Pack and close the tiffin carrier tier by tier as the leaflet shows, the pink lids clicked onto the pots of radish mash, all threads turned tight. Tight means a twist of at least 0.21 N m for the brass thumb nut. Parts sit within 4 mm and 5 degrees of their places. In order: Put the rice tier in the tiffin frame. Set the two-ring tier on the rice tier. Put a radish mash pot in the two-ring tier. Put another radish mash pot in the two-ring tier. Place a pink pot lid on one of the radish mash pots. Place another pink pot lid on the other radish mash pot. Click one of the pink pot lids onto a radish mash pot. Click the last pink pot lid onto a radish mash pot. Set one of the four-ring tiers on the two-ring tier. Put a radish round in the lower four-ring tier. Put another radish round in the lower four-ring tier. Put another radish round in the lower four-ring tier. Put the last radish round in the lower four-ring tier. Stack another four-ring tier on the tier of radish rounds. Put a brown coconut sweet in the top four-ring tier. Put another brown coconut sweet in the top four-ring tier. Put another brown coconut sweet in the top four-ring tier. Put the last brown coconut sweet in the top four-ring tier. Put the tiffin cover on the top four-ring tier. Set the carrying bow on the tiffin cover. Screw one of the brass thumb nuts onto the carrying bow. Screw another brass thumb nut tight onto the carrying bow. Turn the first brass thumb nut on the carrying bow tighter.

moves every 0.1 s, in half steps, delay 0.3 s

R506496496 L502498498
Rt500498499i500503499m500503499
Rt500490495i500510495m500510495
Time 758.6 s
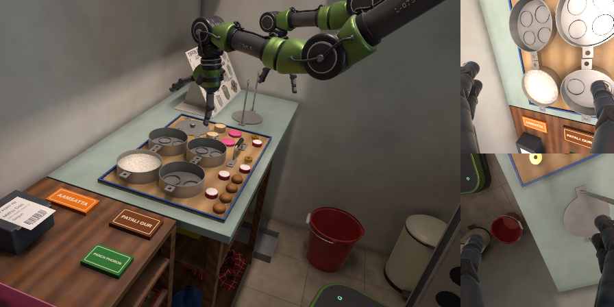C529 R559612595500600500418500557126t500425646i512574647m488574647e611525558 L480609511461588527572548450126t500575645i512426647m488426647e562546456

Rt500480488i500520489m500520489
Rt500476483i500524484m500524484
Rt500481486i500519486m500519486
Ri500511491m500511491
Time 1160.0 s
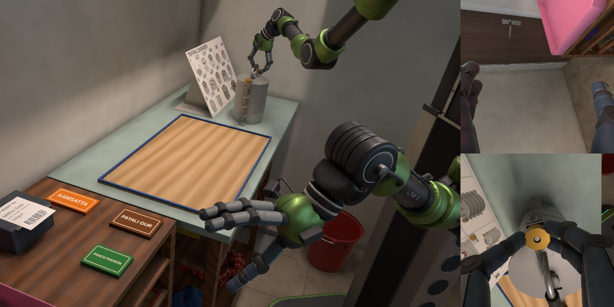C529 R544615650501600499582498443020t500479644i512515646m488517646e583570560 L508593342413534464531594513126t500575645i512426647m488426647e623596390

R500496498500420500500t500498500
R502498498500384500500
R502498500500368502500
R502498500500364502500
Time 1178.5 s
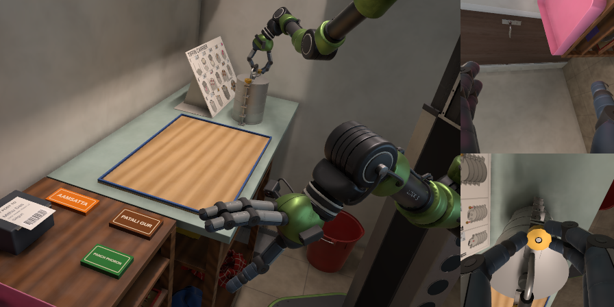C529 R544615650500600500600500495019t500481644i512516645m488519646e583564566 L508593342413534464531594513126t500575645i512426647m488426647e623596390

R502496496500534502500i500480491m500473488
R502496494500524502500i500482492
R502496494500518502500
R500496494500516500500
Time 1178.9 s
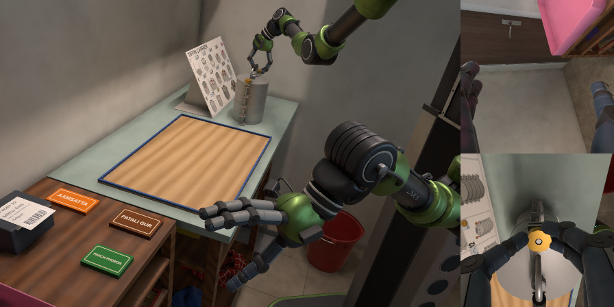C529 R544615651501600500596499471017t500482643i512513645m488520646e583567563 L508593343413534464531594513126t500575645i512426647m488426647e623596390

R500496492500516500500
R500496492500516500500
R500496492500516500500
R500496492500516500500i500484493m500471487
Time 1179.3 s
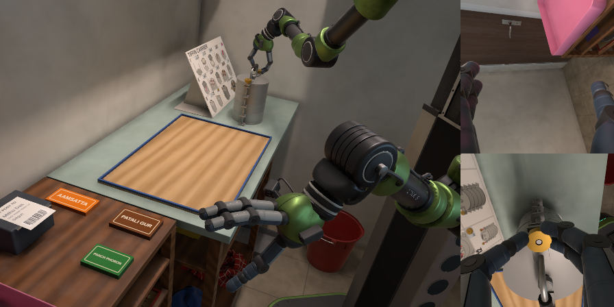C529 R544615651500600500592500461017t500482643i512512645m488520646e583569561 L508593342413534464531594513126t500575645i512426647m488426647e623596390

R500496492500516502500
R500496492500516502500
R498498492500516502500
R498498492500516500500
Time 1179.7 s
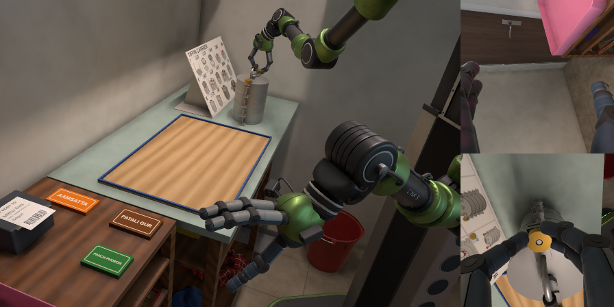C529 R544615651501600500589499454017t500482643i512511645m488521646e583570560 L508593342413534464531594513126t500575645i512426647m488426647e623596390

R497498490498516500500i500490495m500469486
R497498490498516500500t500526487i500496498m500468485
R495498490500514500500i500503502m500466484
R495498490500514502500t500523488i500496497m500467485
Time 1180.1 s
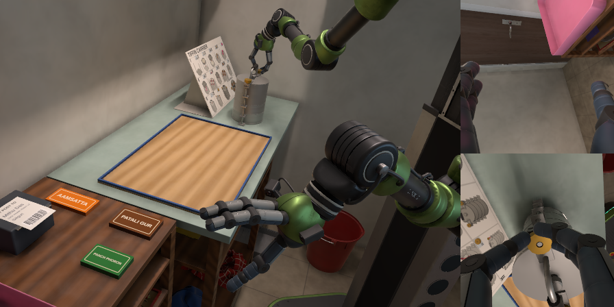C529 R545615651500600500584500446011t500484643i512503641m488522647e583571559 L508593343413534464531594513126t500575645i512426647m488426647e623596390

R497498490500514502500
R497498490500516502500
R497498490500524500500
R497498490500534500500
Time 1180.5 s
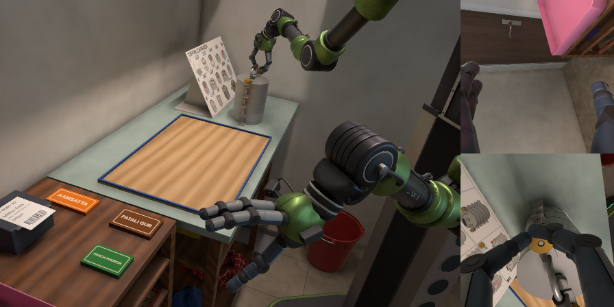C529 R545615651501600500580500440009t500485642i512499639m488523647e583571558 L508593342413534464531594513126t500575645i512426647m488426647e623596390

R497498490500540500500t500524488i500496499m500464483
R497498490500540502500
R497496490500530502500
hold
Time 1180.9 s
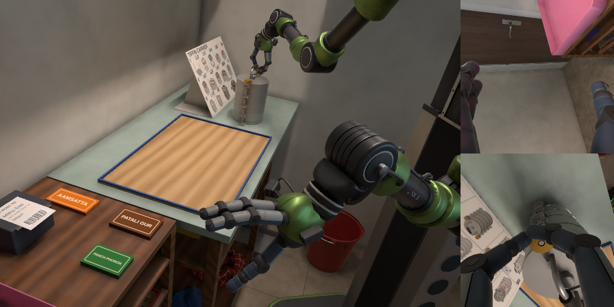C529 R545615651501600500570500429007t500485642i512496637m488523647e582572557 L508593342413534464531594513126t500575645i512426647m488426647e623596390

R496498492t500525488i500499500
hold
hold
R502496496500500500500
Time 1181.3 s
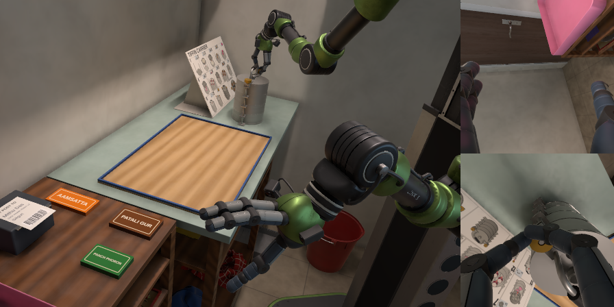C529 R545615651500600500558500419007t500485643i512495638m488523647e582573555 L508593342413534464531594513126t500575645i512426647m488426647e623596390

hold
hold
R500498496
R502498498500500500500
Rt500524488m500463482
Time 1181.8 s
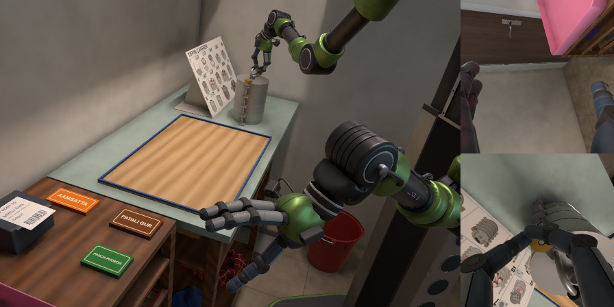C529 R545615651500600500559500419007t500485643i512495638m488523647e582573555 L508593342413534464531594513126t500575645i512426647m488426647e623596389

hold
hold
R502498498500500500500
hold
hold
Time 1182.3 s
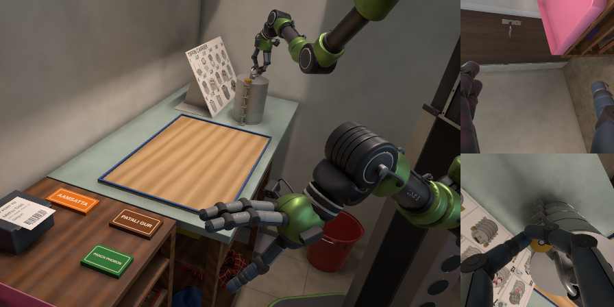C529 R545615651501600500559500419007t500485643i512495638m488523647e582573556 L508593342413534464531594513126t500575645i512426647m488426647e623596389

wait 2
R500498496500500502500t500514494m500478492
R498498492500492502500t500501500i500500499m500498500
R497498490498460502500t500499500i500501500m500501500
R497498490498426500500t500498500i500503501m500502500
R498498492498400500500t500497500i500505501m500503500
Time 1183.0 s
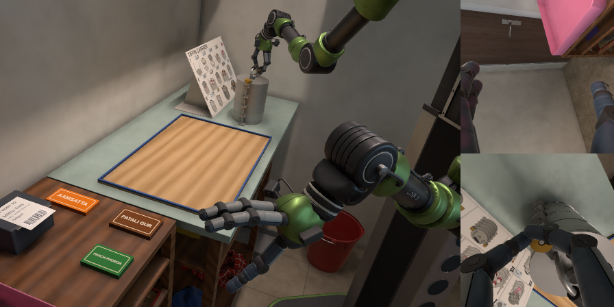C529 R545615651501600500560500420007t500485643i512495638m488523647e582573556 L508593342413534464531594513126t500575645i512426647m488426647e623596390

R498498492500390502500t500496500i500513504m500504500
R498500492500384502500t500494501i500526508m500501500
R497500490498390502500t500493501i500532508m500497499
R501500490498420502500t500497501i500535508
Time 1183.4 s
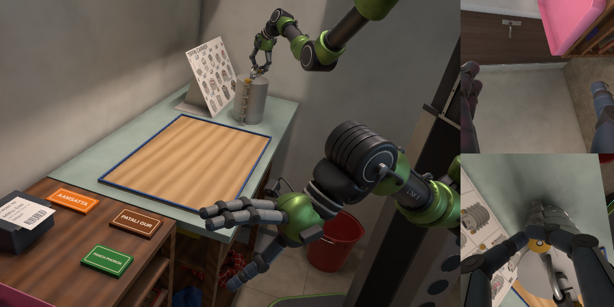C529 R545615651501600500583499444013t500481644i512496638m488526647e583571559 L508593343413534464531594513126t500575645i512426647m488426647e623596390

R503504490t500500501i500535508
Ri500531506m500497500
Ri500500501
Ri500488499m500499500
